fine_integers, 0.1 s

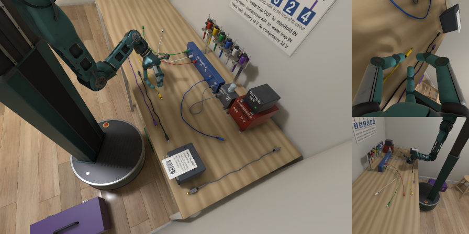R 348 173 811, 37 -67 -64, -60 -71 38, 31, tips 0 -23 153, 21 12 153, -20 12 152. Base. Camera 441 -419 1432, 3 55 -84, 99 9 9
34807,17297,81091,23223,-6337,7861,3060,0,-2328,15280,2086,1205,15287,-2029,1172,15248,0,0,0

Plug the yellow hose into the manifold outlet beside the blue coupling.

34834,17165,80984,23238,-6306,7872,2708,0,-2128,15280,1786,1005,15287,-1829,1072,15248,9,0,-1
